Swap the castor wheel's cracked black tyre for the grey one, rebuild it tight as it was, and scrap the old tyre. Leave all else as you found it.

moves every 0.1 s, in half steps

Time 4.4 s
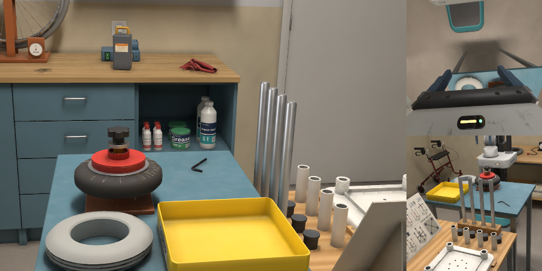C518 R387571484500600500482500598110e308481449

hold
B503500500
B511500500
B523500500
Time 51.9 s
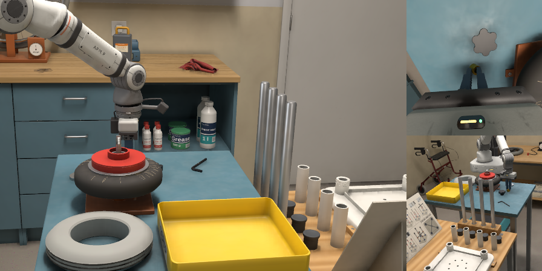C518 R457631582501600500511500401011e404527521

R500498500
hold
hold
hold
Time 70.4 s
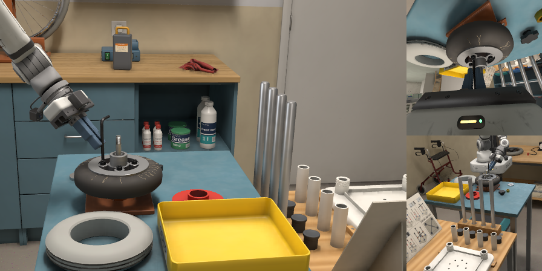C518 R448603535567571477533500595006e374492496

R500508500
R498508500
R500508500
R500508500
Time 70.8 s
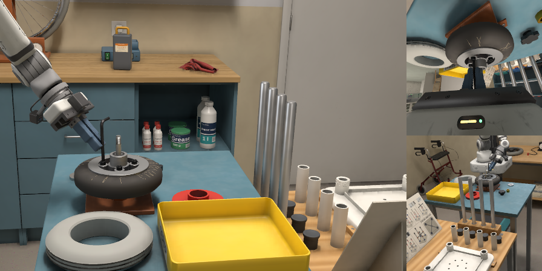C518 R448603535568570477532500595006e375492497

hold
hold
R500502500
R500496500
R500494500500502502500
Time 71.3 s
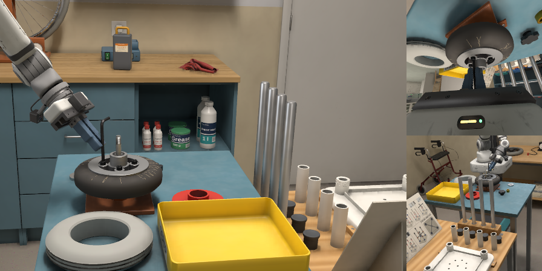C518 R448603535567571477533500595006e375492496

R498496500
R498502500
R500506500
R500506500
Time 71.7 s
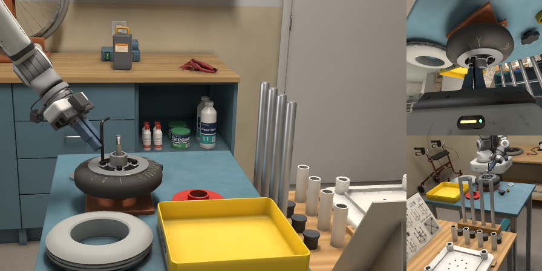C518 R448603535567571476533500594006e375493497

R500508500
hold
hold
hold
R500500500500500500516
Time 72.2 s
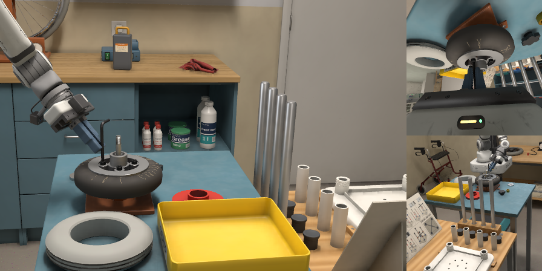C518 R448604535567571476533500594006e375493497

hold
hold
hold
hold
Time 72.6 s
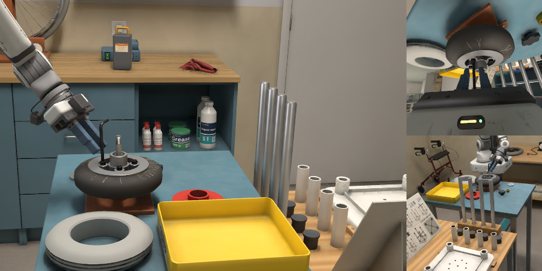C518 R448604535567571476533500594022e375493497

hold
R492490503
R477474508500500502500
R469456508505500514500
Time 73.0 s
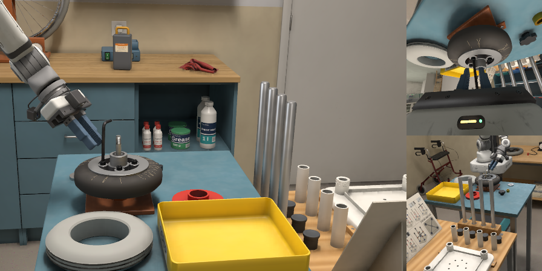C518 R445601536566572477533500594022e373492496

R474444506510500531500
R484438503516500547500
R492438503520502557500
R496446504524516554500
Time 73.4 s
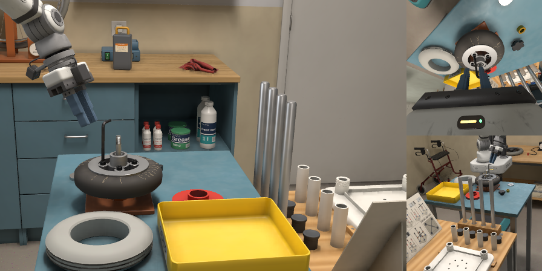C518 R442589537538591486535500594022e370487484

R502460502521542543500
R508480499518568531500
R514494497516590521500
R518500493515602515500
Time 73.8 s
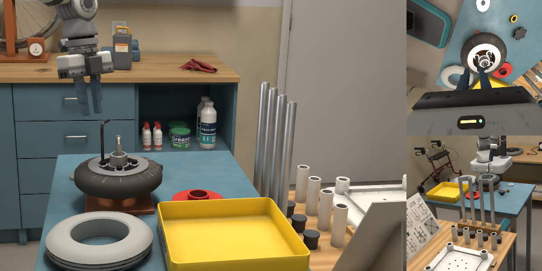C518 R444585537512598486577500564022e376488484

R518500493517608511500
R518500493519608507500
R518500493518606503500
R516506495516592501500
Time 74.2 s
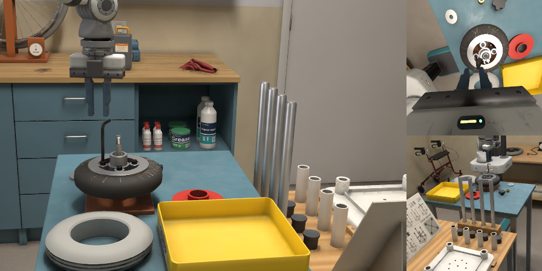C518 R447585535500600495600500492022e381490484

R512514497512568499500
R508532497508542499500
R504550498
R502560500500504498500
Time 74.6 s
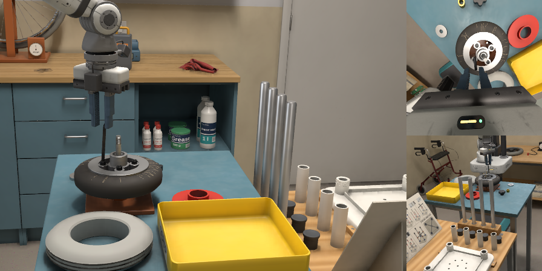C518 R449593535499600500594501467022e383491484

R500556500
R498540500500500500500
R498518500
R500504500500500500478
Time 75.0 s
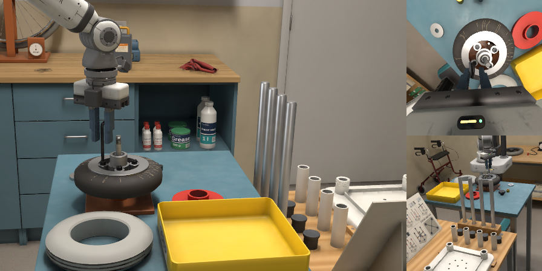C518 R449599535500600500594500467022e386492486

hold
hold
hold
hold
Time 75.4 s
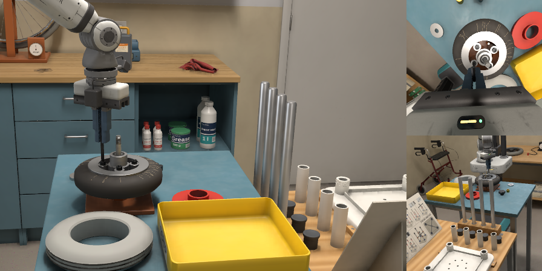C518 R449599535500600500594500467006e386492486

hold
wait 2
R500500500500454500500
R500500500500406500500
R500500500500382500500
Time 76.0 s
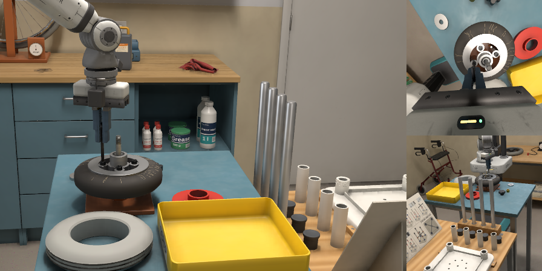C518 R449599535500600499600500498005e386492486

R500498500502382500500
R500498500500382500500
R500498500500382500500
R500498500500380498500
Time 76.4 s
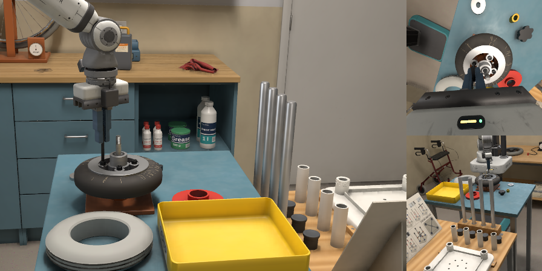C518 R449599535500600499568501573005e386492486

R500498500502382500500
R500498500500382500500
R500498500500382500500
R500498500500380498500
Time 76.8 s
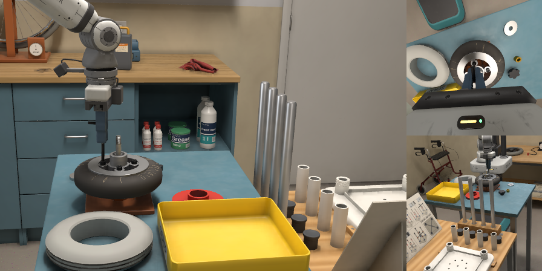C518 R449599535500600500491500600005e386492486

R500498500500380500500
R500498500500382500500
R500498500500382500500
R500498500500382498500
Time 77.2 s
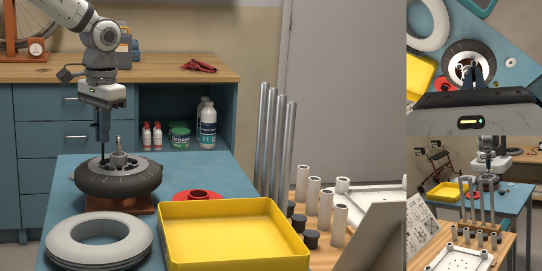C518 R449599534500600500419500559005e386492486

R500498500500382498500
R500498500500382500500
R502498500500380500500
R500498500500380500500
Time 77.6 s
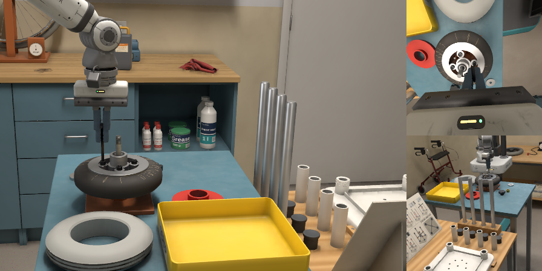C518 R449599534500600500402500479005e386492486

R500498500500382498500
R500498500500382498500
R500498500500382500500
R500498500500382500500
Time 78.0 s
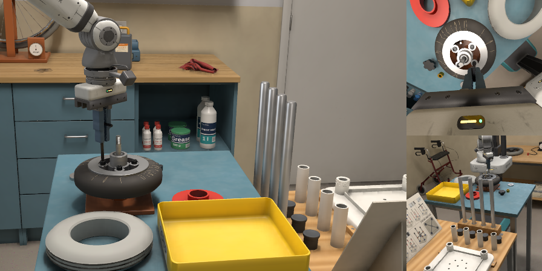C518 R449599535500600500451500413005e386492486

R500498500500382500500
R500498500500380498500
R500498500500388500500
R500492500500428500500
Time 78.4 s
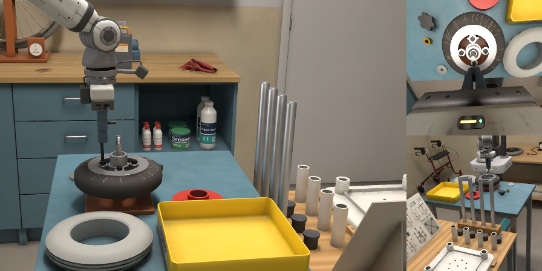C518 R449599535500600500531500405005e386492486

R500486500500480500500
R500486500500544498500
R500494500500594500500
R500500500500618500500
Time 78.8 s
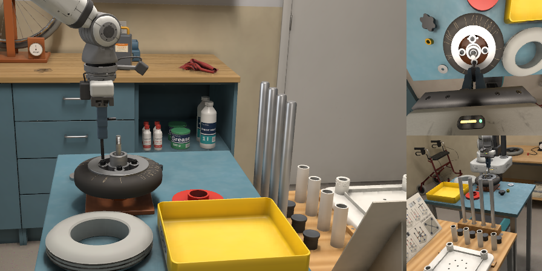C518 R449597535500600500511500401005e385492485

R500500498500622500500
R498500498500622500500
R500500500502624500500
R500500500500624500500
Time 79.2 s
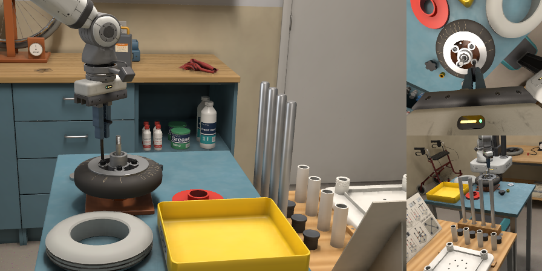C518 R449597535500600500431500428005e385492485

R500498500500624500500
R498498500500624500500
R500500500500624500500
R500500500500624500500
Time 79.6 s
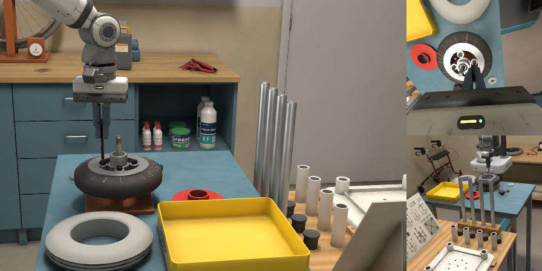C518 R449597534500600500400500508005e385492485

R500500500502622500500
R498500500502622500500
R498498498500624502500
R500498500500624502500
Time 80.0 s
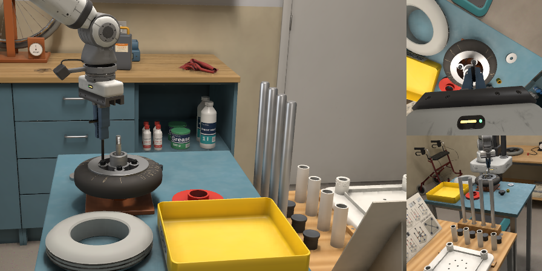C518 R449597534500600500442500581005e385492485

R500500500500624500500
R500500500500624500500
R500500500500624500500
R500500500502624500500
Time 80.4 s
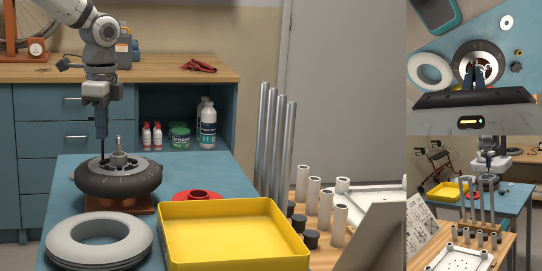C518 R449597534500600500515501599005e385492485

R500500500502624500500
R500498500500622500500
R500498502500622500500
R500500502500624500500
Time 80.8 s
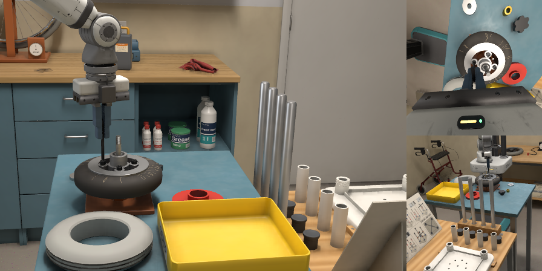C518 R449597535500600500591500542005e385492485

R500500500500616500500
R500502498500574500500
R500504500500530500500
R500508500
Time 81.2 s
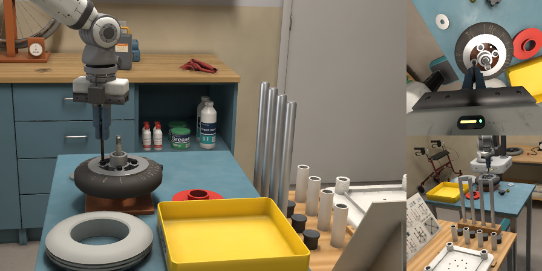C518 R449598535500600500599500488005e385492485

R500510500
hold
hold
hold
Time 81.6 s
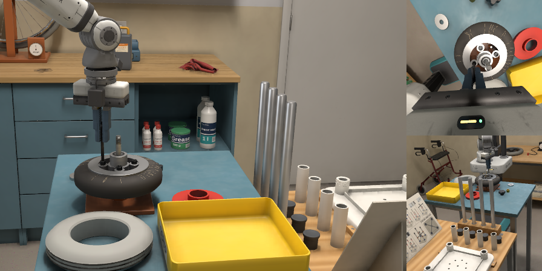C518 R449599535500600500599500488005e386492486

R500498500500452500500
R500500500500402500500
R500500500500378500500
R500500500500378500500
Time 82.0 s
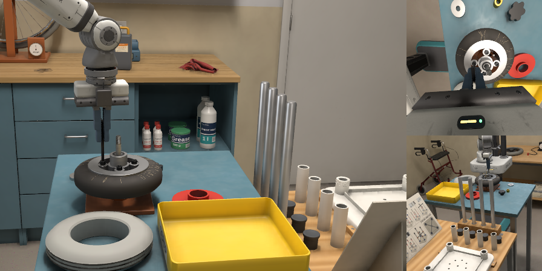C518 R449599535500600500591500541005e386492486

R500500500500376500500
R500498500500376500500
R500500500500376498500
R500500500500376498500
